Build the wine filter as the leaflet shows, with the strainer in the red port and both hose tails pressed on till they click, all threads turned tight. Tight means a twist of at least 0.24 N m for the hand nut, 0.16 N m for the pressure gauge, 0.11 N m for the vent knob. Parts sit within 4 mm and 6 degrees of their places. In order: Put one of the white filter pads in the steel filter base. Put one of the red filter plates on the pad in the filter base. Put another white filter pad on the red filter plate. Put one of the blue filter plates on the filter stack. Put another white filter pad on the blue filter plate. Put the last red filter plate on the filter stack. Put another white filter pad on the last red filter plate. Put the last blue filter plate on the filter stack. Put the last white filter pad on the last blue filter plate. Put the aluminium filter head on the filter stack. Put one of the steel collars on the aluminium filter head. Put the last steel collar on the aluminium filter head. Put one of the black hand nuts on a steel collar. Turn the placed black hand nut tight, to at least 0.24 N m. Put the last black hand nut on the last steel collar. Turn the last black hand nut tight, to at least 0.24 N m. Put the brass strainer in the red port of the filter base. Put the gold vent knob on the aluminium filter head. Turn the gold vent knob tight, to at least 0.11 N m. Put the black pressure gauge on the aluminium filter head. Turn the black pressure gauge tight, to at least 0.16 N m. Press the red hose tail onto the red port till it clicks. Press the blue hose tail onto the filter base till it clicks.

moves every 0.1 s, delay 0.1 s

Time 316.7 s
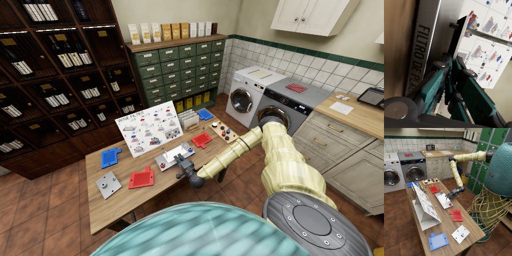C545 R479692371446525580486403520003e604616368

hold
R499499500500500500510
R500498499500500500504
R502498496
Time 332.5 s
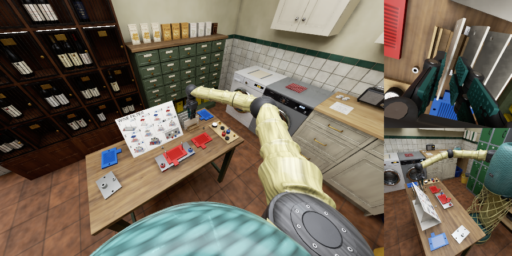C545 R503673458501600500445501583018e590594378

R499515500
R499510499
R500505499
hold
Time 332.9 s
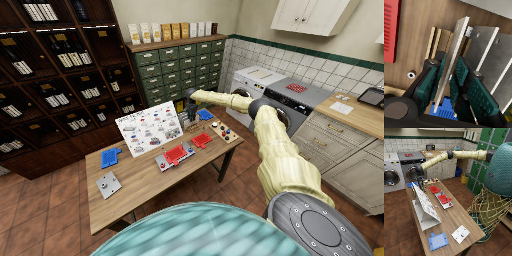C545 R502678458501600500445500583018e588597378

hold
R500499499500500500482
hold
R499499500
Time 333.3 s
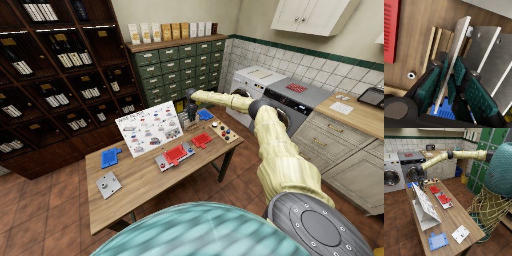C545 R503679458501600500445500583004e589597378

hold
hold
hold
R500496499
R500493499
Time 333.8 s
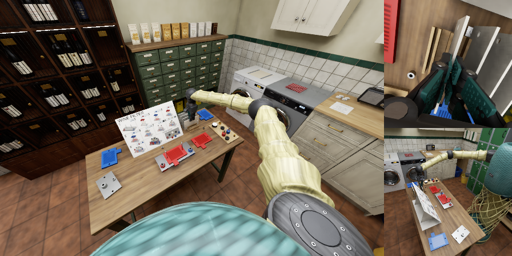C545 R503679458501600500445500583003e588597378

R500486499
R499480499
R498474498e505492499
R497471494
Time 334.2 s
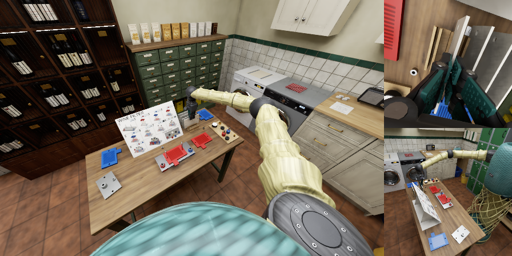C545 R503673458501600500445500583003e590594378

R496471484501500501500
R494473474503500502500
R491479462507500505500
R488485454511500508500
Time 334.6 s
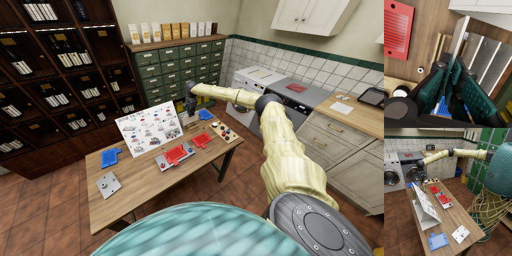C545 R501662452500600503445497583003e596589377

R487492450516500512500e546503479
R486497449520500515500e548509475
R486500449522499516500e545511474
R485499449523499516500e538515475
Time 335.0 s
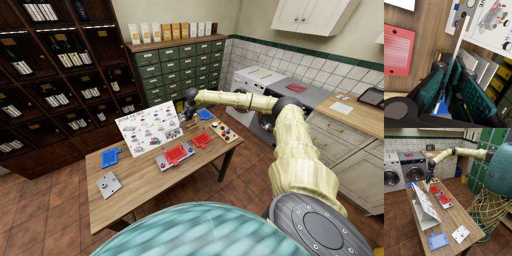C545 R496657432485595526447470579003e614590369

R485499450522499516500
R486500452522499516500
R487502454521499515500
R487503454520499514500
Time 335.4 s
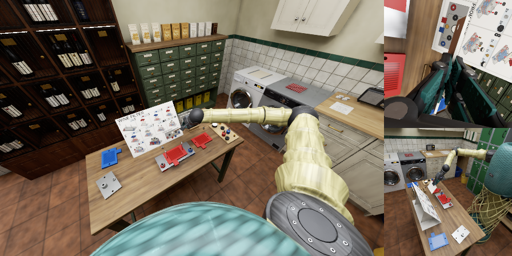C545 R490657411465576555458435563003e627596359

R487506455520500513500e505535487
R486510454519500513500e501542487
R486513454519500513500e497546487
R487516454519500512500
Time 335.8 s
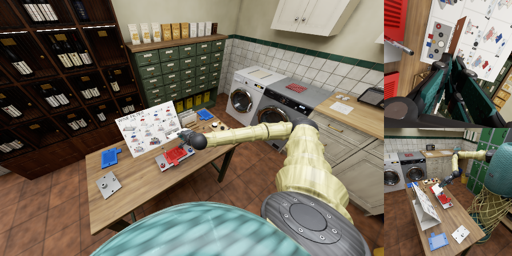C545 R485659392452549572472413541003e630610354

R488517456518500512500
R491513465514500509500
R494509476509499506500
R496505488505499503500
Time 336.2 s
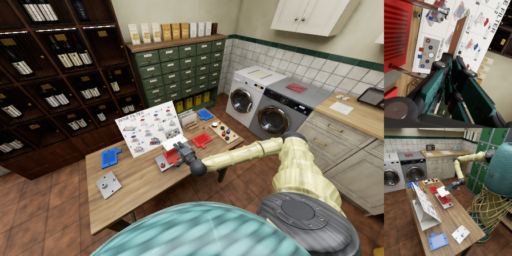C545 R480665374446522581487403518003e627627349

R497504494
hold
hold
hold
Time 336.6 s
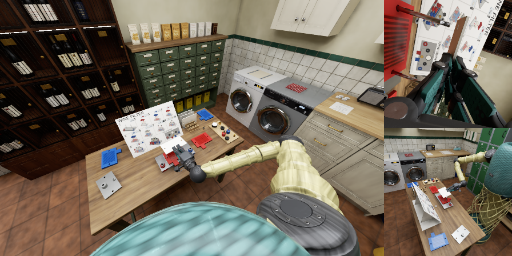C545 R479666371445517582490402514003e625631348

hold
hold
R500500500
R500500501
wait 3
R500501499
R500502499501500501500
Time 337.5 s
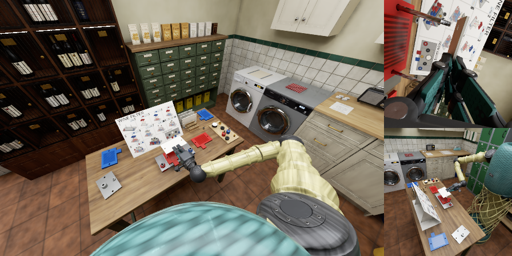C545 R479666371445518582490402514003e626630348

R500505499
R499507499
R499508499e500506497
R500507500
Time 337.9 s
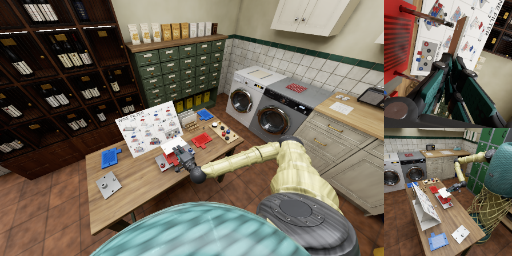C545 R479668371445516582491401513003e625631348

R500505500
R500503500
hold
R499500499
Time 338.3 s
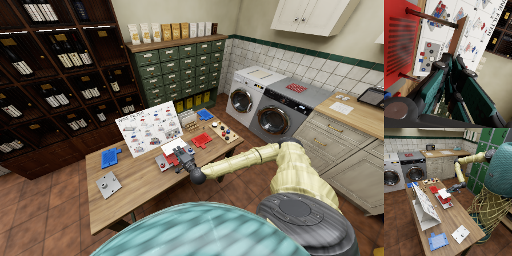C545 R479671371445516582491401513003e625633347

hold
hold
R500504500
R500509500499500499500
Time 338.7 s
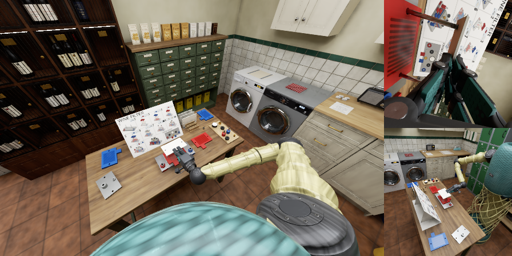C545 R479671371445516582490401513003e625633347

R499517500497500498500
R499524500496500498500
R499528500496500498500e497509497
R499527500496500497500
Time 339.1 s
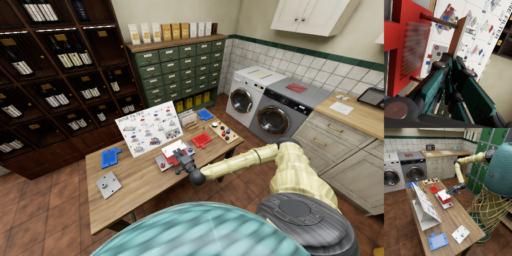C545 R479678371445520581489402517003e624634347

R500521500
R500514500
R500508500
R500504500
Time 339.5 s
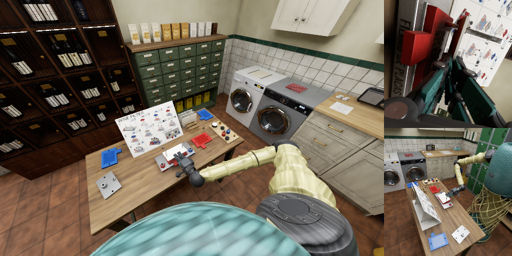C545 R479687371446524580486403520003e623637346

hold
R499500500
hold
hold
R499499500500500500505
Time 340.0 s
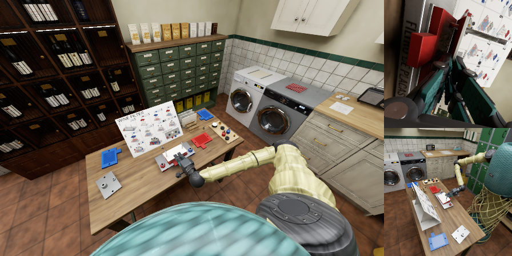C545 R479688371446525580486403520003e623637346

hold
R500499499500500500510
R501498498500500500504
R504496494
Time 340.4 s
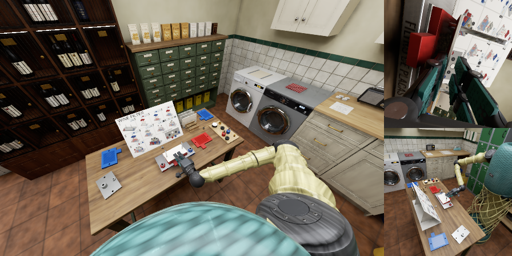C545 R479688371446525580486403520015e623637346

R508495488500500500504
R511493483
R513490481e513498491
R509486481501500499504
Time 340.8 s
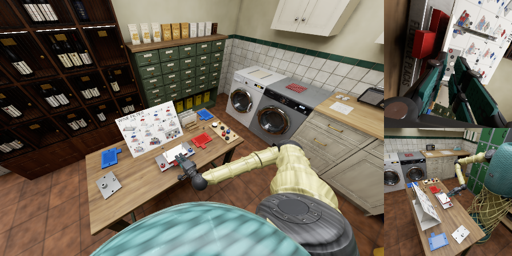C545 R483685365446525580486403520014e626636345

R501482483502499498500
R487478486504498494514
R472476486506497490500
R458476485509496486522e455517522
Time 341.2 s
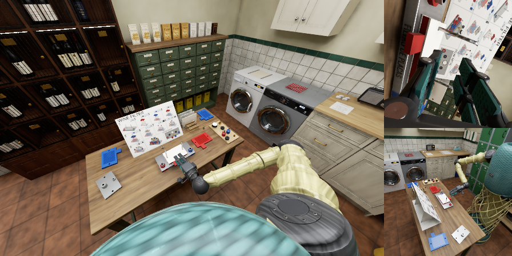C545 R481677358446525580479403516032e626635345

R448477485511495483500e440520526
R442479486509494481521e430515530
R440484491505494479500e424505533
R438490498500493477511e422495533
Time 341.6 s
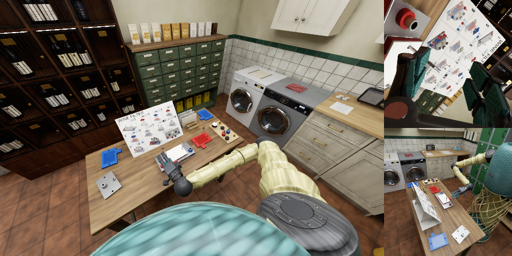C545 R459668353446528579454411501065e603642356

R437495504494493474500e423485533
R437498508490492473508e424477529
R437500510488490473500e427471525
R438501510486488473507e430469520
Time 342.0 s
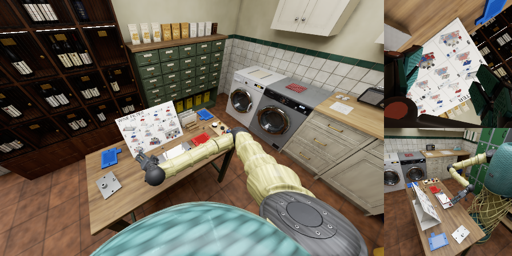C545 R432666355453554570424435500082e569637369

R439500510485487474500e432468515
R438499510485486476508e433469509
R438500510484485477500e433471503
R438500510483484478507e432474497
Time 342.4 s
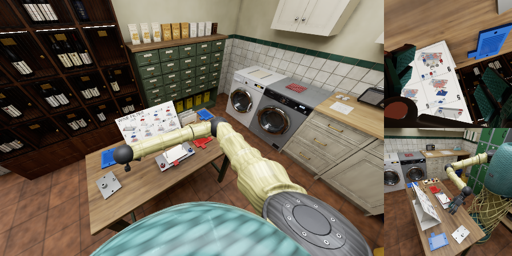C545 R405667360468582548406467493098e539624376

R438501511483483479500e431478491
R441505511483484482506e432485484
R444512512484485485500e435491478
R450522515487487489500e440497474
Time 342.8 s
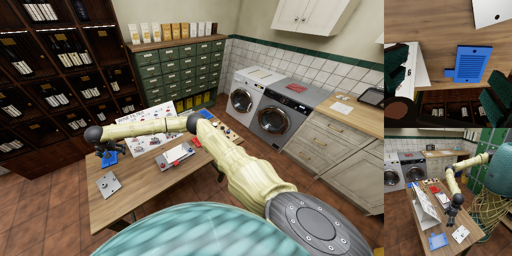C545 R379668365488597520403493475112e509614372

R456534517490489492500e445504470
R463541517493491495500e451508469
R469542517495493497500e456510468
R476536514497495498500e462508470
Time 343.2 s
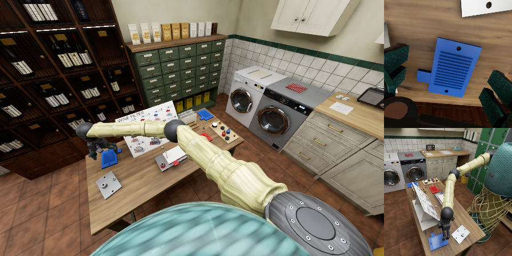C545 R361682371498600504408500460111e484614359

R484527510499496499500e472507476
R491517507
R497509505501499500500
R500504503
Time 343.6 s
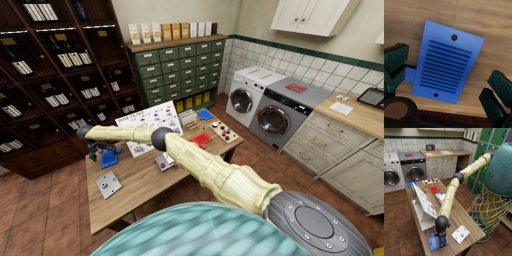C545 R354691375500600500410500455111e470616348

hold
hold
hold
hold
hold
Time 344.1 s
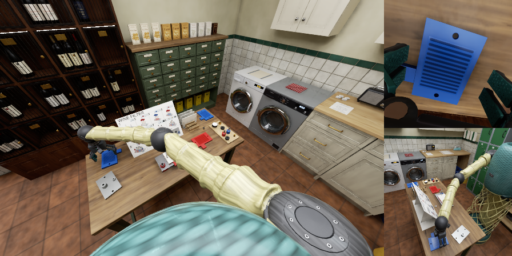C545 R354692375500600501411501455111e469616347

R501500500
hold
hold
hold
R500504500
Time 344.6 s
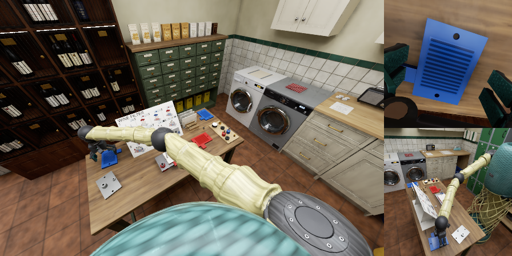C545 R354692375500600501411501455111e470617347

R500508501
R500515501
R501520501
R501521500
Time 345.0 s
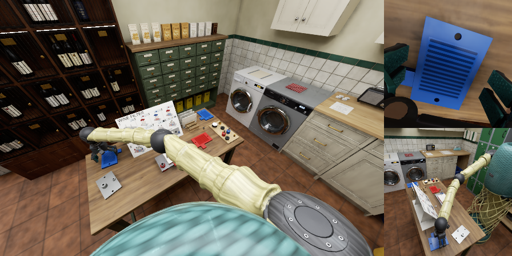C545 R354697376500600501411501455111e469618346

R500517500
R500511500
R500506500
hold
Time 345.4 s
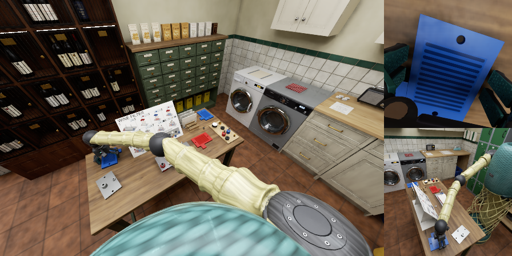C545 R354703376500600501411501455111e467621343

hold
R500500499500500500480
hold
hold
R500499500
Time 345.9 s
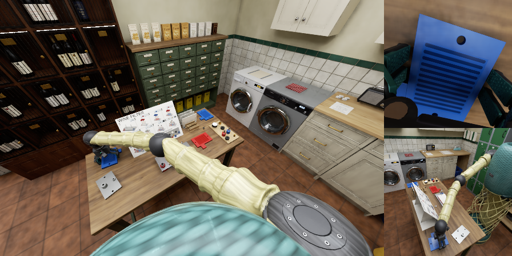C545 R354704376500600501411501455102e467621343

hold
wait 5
R500496499
R500491499
R500483500
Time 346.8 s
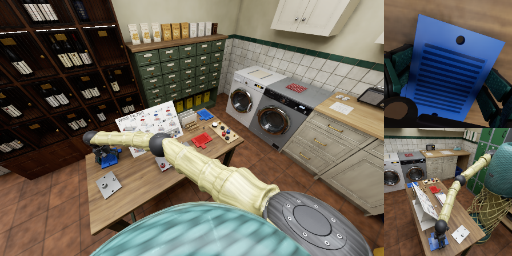C545 R354703376500600501411501455099e467621343

R501475499
R502463497
R504453495
R505444493e513481518
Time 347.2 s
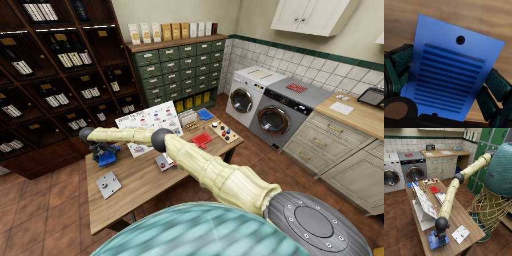C545 R354693375500600501411501455099e470616348

R507439491
R509439490500501499500
R514444489499504499500
R525456488499509500500
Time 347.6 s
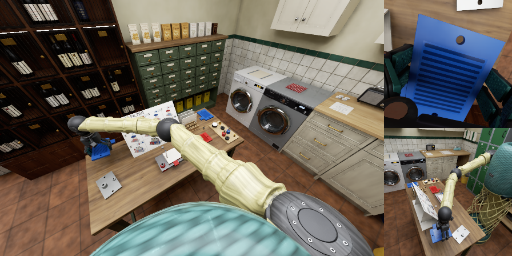C545 R357668371500600502410501456099e477607357

R537469488499514500500
R550483487499520499500e547508525
R559494486499524499500e554519523
R563500485499526499500
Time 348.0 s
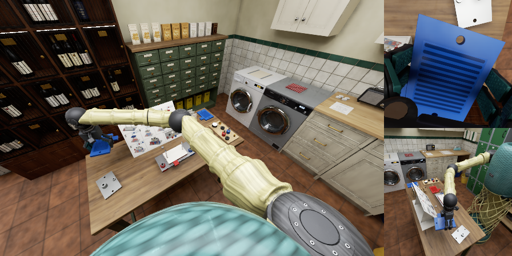C545 R372654366499600502403500475099e492605367

R564500486498526499500
R564500486498527499500e558502519
R564500485499527499500e558496517
R564500485499527499500e557502512
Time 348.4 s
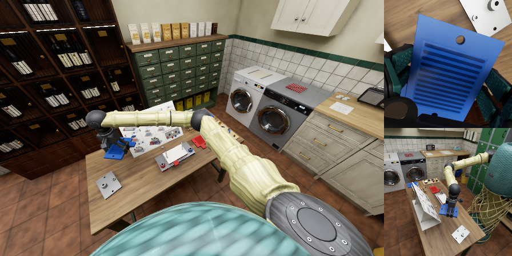C545 R399654360499600502401499514099e518610376

R564500485499527499500e556506508
R564501485498527499500e558492509
R564500485498526499500
R563500487499526499500
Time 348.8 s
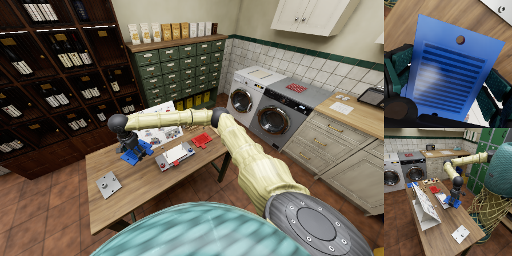C545 R426654353499600502414498551099e543609381

R560502491499524499500e557505497
R554506503499520499500e555506494
R547510517499515499500e552504492
R537515534499509499500e546501492
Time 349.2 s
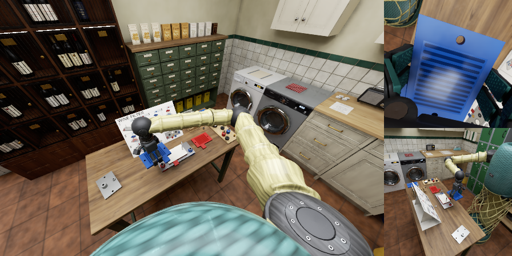C545 R452655350499600501436499577099e567610380

R530519546500504499500e539500492
R524519549e531499493
R520516545e525498494
R515512533e517499495
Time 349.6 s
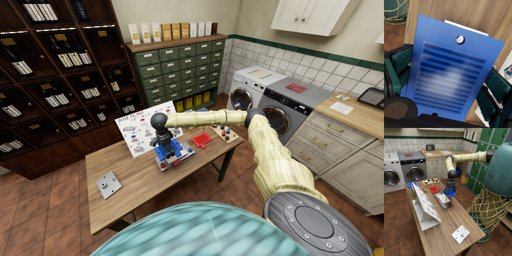C545 R466663368500600500443500582099e585610376

R510508522e510499497
R504504511e505499499
R502501505e502501499
Re502502499
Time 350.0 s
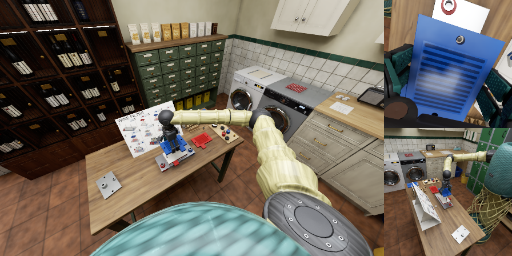C545 R470667378500600501443500582099e590610375

hold
hold
hold
hold
hold
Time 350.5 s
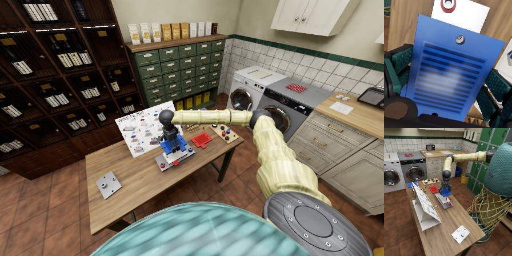C545 R471667379500600501443500582099e590610375

hold
R499500500
hold
R499499499
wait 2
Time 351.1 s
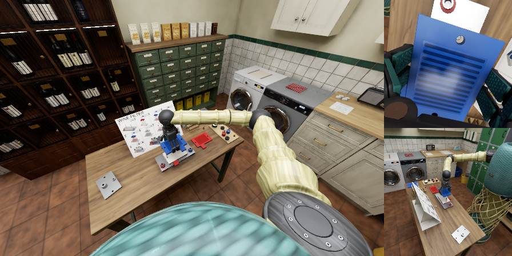C545 R470667379501600501443500582099e590610375

R500501500
R499502500
R499504500
R500506500
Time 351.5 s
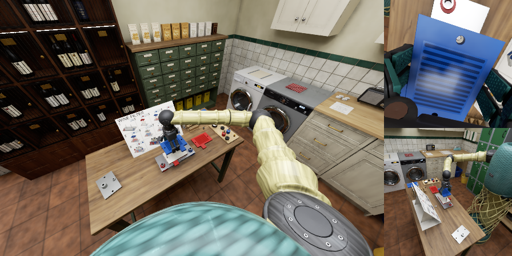C545 R470667379501600501443500582099e590611375

R500508499
R500507499
R500505500
R500503500
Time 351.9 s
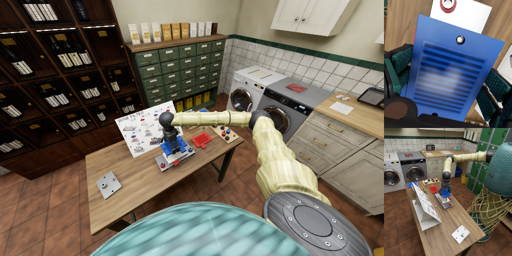C545 R470671379501600501443500582099e590612375

hold
hold
hold
R499504500
R499510500
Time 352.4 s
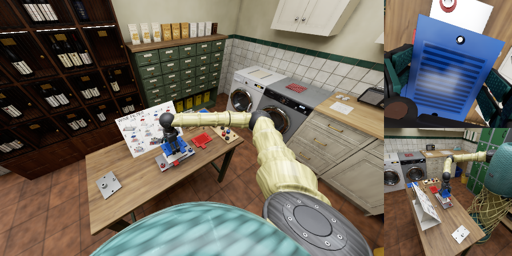C545 R470672379501600501443500582099e590612374

R500520500
R500528500e499513496
R500532499e498516495
R500531499e498516495
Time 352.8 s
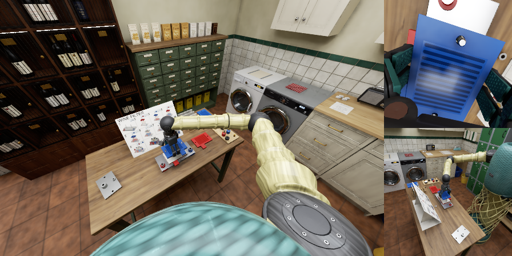C545 R470680379501600501443500582099e590615374

R500525499e499510497
R499517500e499507498
R499509499
R500504499
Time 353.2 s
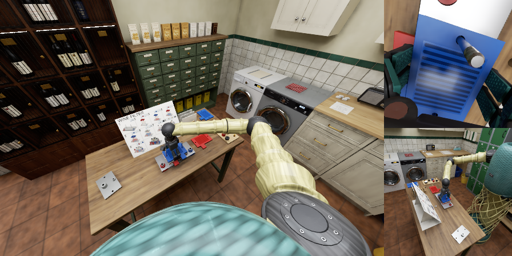C545 R470691379501600501443500582099e589620372

hold
R500500500
hold
hold
R500499499500500500504
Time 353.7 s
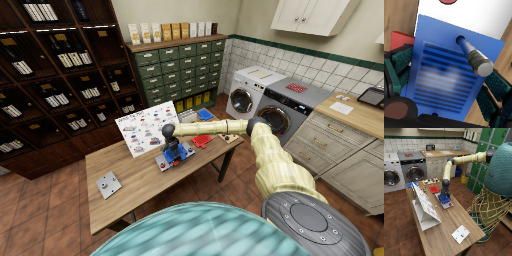C545 R470692379501600501443500582099e589621372

hold
R500499500500500500510
R499498500500500500505
R499496500500500500503
